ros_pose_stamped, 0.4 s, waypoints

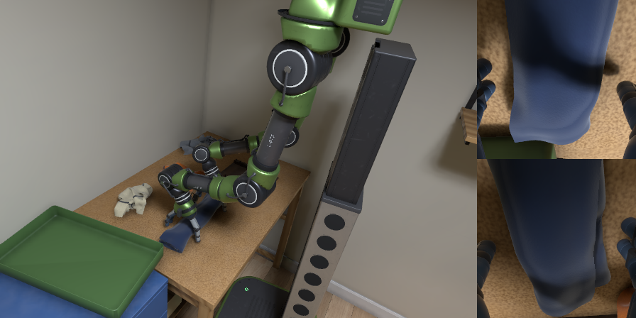R 372 -46 35, 2 0 -100, 99 -14 2, 124, tips 0 -71 145, 12 70 146, -12 69 147. L 392 159 35, 5 -1 -100, -99 13 -5, 124, tips 0 71 145, 12 -70 146, -12 -70 146. Base. Camera -36 956 939, 25 -81 -52, -92 -37 13
right_pose: {position: {x: 0.3718, y: -0.0457, z: 0.0346}, orientation: {x: 0.754, y: 0.657, z: 0.006, w: 0.007}}
right_gripper: {position: 0.1237}
right_thumb: {thumb_x: 0.0000, thumb_y: -0.0712, thumb_z: 0.1453}
right_index: {index_x: 0.0115, index_y: 0.0699, index_z: 0.1463}
right_middle: {middle_x: -0.0115, middle_y: 0.0693, middle_z: 0.1468}
left_pose: {position: {x: 0.3921, y: 0.1590, z: 0.0354}, orientation: {x: -0.659, y: 0.752, z: -0.021, w: 0.015}}
left_gripper: {position: 0.1238}
left_thumb: {thumb_x: 0.0000, thumb_y: 0.0710, thumb_z: 0.1454}
left_index: {index_x: 0.0115, index_y: -0.0699, index_z: 0.1464}
left_middle: {middle_x: -0.0115, middle_y: -0.0698, middle_z: 0.1464}
base: {forward: 0.0000, left: 0.0000, turn_left: 0.000}

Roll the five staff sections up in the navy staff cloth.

right_pose: {position: {x: 0.3745, y: -0.0459, z: 0.0311}, orientation: {x: 0.754, y: 0.657, z: 0.002, w: 0.002}}
right_gripper: {position: 0.1242}
right_thumb: {thumb_x: 0.0000, thumb_y: -0.0715, thumb_z: 0.1452}
right_index: {index_x: 0.0115, index_y: 0.0700, index_z: 0.1461}
right_middle: {middle_x: -0.0115, middle_y: 0.0697, middle_z: 0.1467}
left_pose: {position: {x: 0.3960, y: 0.1585, z: 0.0309}, orientation: {x: -0.659, y: 0.752, z: -0.014, w: 0.010}}
left_gripper: {position: 0.1239}
left_thumb: {thumb_x: 0.0000, thumb_y: 0.0713, thumb_z: 0.1453}
left_index: {index_x: 0.0115, index_y: -0.0703, index_z: 0.1463}
left_middle: {middle_x: -0.0115, middle_y: -0.0690, middle_z: 0.1465}
